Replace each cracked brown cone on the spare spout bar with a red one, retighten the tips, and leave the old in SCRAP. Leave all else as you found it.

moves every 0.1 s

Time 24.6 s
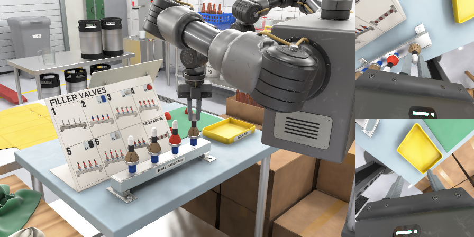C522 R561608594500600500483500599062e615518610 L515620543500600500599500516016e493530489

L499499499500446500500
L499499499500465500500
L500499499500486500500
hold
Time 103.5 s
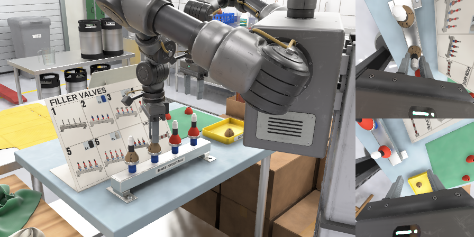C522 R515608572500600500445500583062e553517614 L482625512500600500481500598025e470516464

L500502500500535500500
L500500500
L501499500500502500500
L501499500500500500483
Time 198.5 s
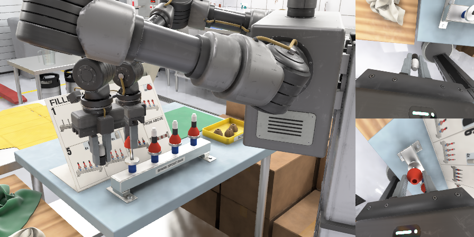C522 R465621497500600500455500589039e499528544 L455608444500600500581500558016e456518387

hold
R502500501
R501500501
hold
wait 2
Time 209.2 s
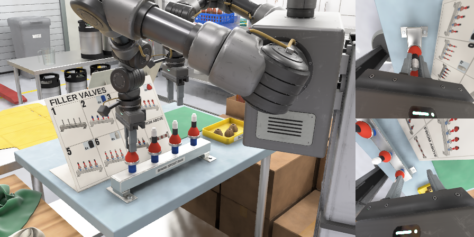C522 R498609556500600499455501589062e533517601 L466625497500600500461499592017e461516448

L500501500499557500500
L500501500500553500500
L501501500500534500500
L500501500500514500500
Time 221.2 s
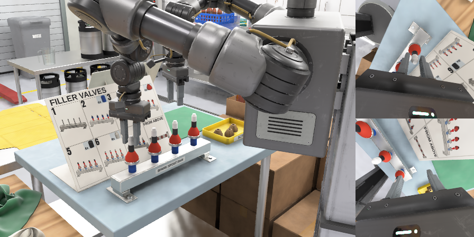C522 R499609556500600499455501589062e533517601 L466620497499600500408499539026e460516446

L500499500501444500500
L500500500501445500500e495508495
L500500499500445500500
L501500500500445500500
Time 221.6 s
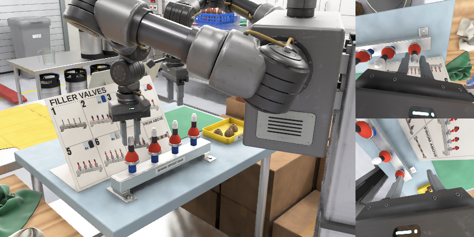C522 R498609556500600499455501589062e533517602 L466620497500600500408500461026e458520444

L501499500500445500500
L500499500500445500500
L500500500500444500500e496510497
L500500500501444500500
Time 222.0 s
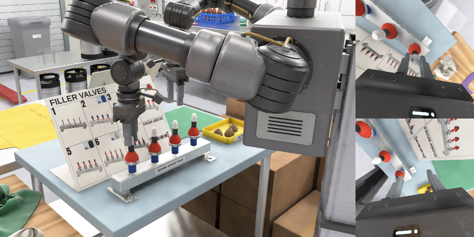C522 R498609556500600499455501589062e533517601 L466620497499600500472500404026e456524442

L500500500500445500500e497508498
L500500499500444500500
L501500500500445500500e501498501
L500500500500445500500
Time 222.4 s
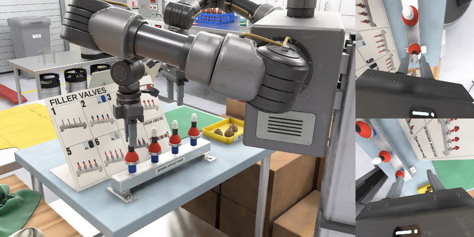C522 R498609556500600499455501589062e533517601 L466620497499600500549500413026e455527442

L500499500500445500500e500501500
L501499500501445500500e501497501
L500499500500445500500
L500499500500444500500e499503500
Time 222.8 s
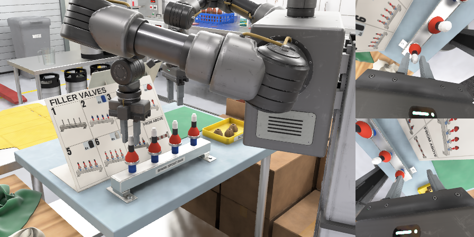C522 R499609556500600499455501589062e533517601 L466620497499600500597501474026e455526442

L500500500500444500500e500500500
L500500500501445500500e501496500
L500500500501448500500
L500500499500466500500
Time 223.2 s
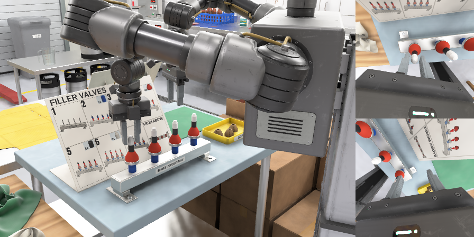C522 R499609556500600499455501589062e533517602 L466620497499600500591501541026e455527442

hold
hold
hold
L501499500500508500482
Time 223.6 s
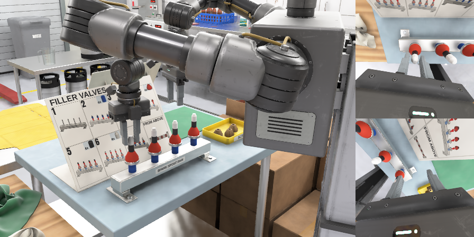C522 R498609556500600499455501589062e533517602 L466620497499600500586501550026e455528442

L501499500500518500500
L500500500500534500500e502492500
L500500500500547500500
L500500500500555500500
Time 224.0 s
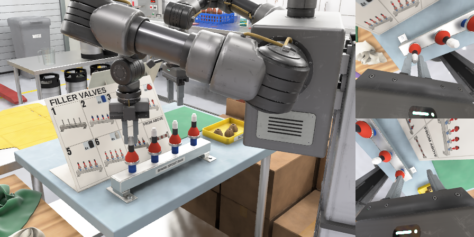C522 R499609556500600499455501589062e533517601 L466620497499600500600501499016e456525442

L500500500500556500500e504489503
L500500500500556500500
L501500500499556500500
L501500500499556500500
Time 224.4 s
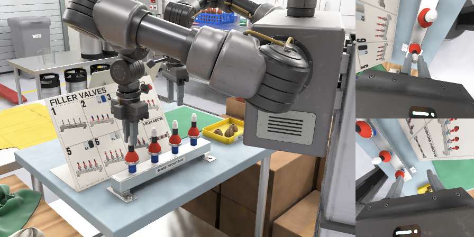C522 R498609556500600499455501589062e533517602 L466620497500600500569500427016e457521443

L501500500500555500500e506488505
L501500500500556500500
L501500500500556500500
L501500500499557500500
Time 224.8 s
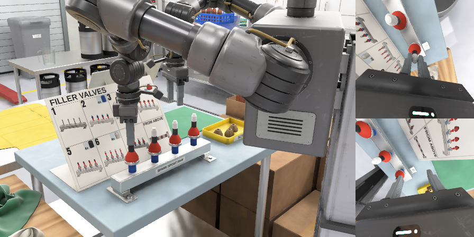C522 R498609556500600499455501589062e533517602 L466620497500600501495501400016e459517444

L501500500499556501500e507489506
L501500500500556501500
L501500500500557500500e508488506
L501500500499556500500
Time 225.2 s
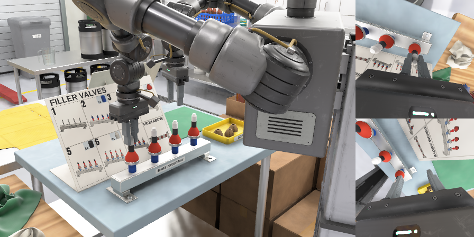C522 R498609556500600499455501589062e533517601 L466620497500600500425500434016e462512447

L501500500499557500500e502498502
L501500500500557500500
L500500500500553500500e498503499
L500500500500541500500
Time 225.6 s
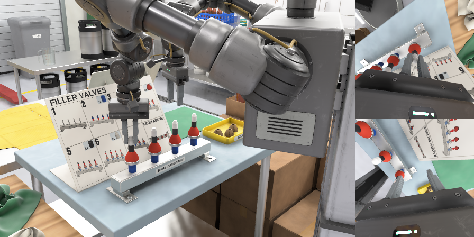C522 R498609556500600499455501589062e533517601 L466620497500600500400500506016e463512447

L500500500500528500500
L500500500500521500500
L500500500500519500500
L500500500500519500500
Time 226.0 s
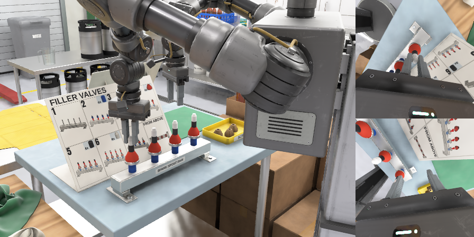C522 R499609556500600499455501589062e533517601 L466620497500600500407500536016e463511448

L500500500500519500500e498503499
L500500500500515500500
L500500500500510500500e497505498
L500500500500507500500
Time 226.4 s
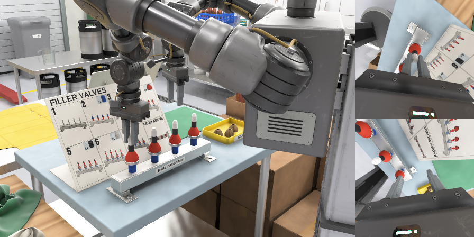C522 R499609556500600499455501589062e533517602 L466620497500600500415500552016e462512447

L500500500500498500500e501498501
hold
hold
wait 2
L500500500500499500515
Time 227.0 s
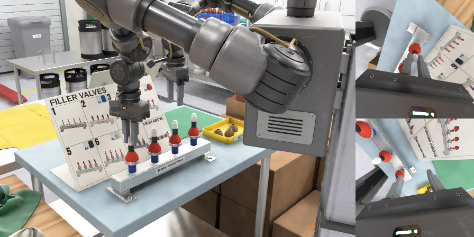C522 R499609556500600499455501589062e533517602 L466620497500600500414500550016e462511447

L500500500500500500510
hold
hold
L500497500500499500504
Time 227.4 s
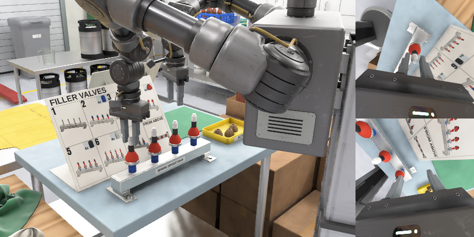C522 R499609556500600499455501589062e533517602 L466620497500600500414500550026e462512447

L501492500
L501483499500500500516
L500471498
L499463494500500500514
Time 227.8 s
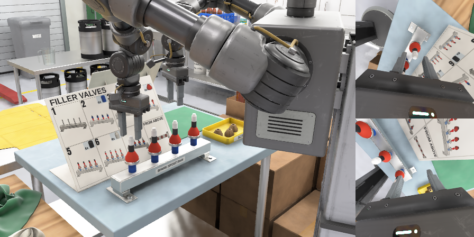C522 R498609556500600499455501589062e533517602 L466613497500600500413500550042e464507445

L498462484
L497468472500500500509
L494477460
L492486452500500500508e499485455
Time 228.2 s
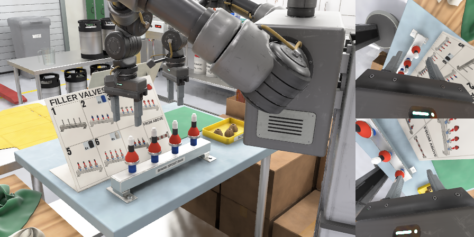C522 R499609556500600499455501589062e533517602 L464600486500600500413499550063e465497432

L492491448
L493493450499500500507e497497451
L494495455e494506452
L495496463e495509459
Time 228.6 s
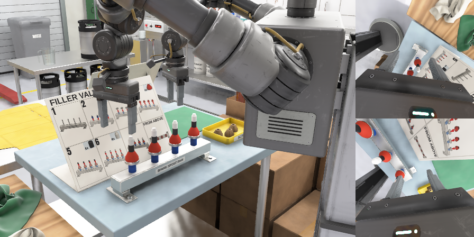C522 R499609556500600499455501589062e533517602 L461597466499600500413499550078e464495412

L497497474e497506471
L498498486e500502485
Le500500494
L500500499500500500505
